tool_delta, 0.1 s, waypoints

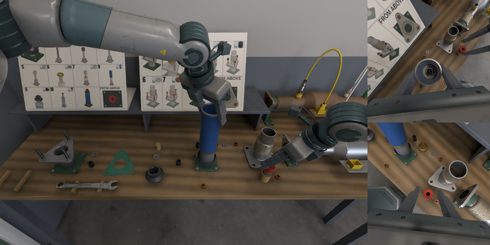R 296 488 388, -23 91 33, 82 0 57, 58. L 91 352 459, 29 91 29, 71 0 -71, 69. Base. Head 0 40. Camera 594, 0 64 77, 100 0 0

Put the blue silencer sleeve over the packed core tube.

R500500500500500500500 L487500528500500500490 B500501500
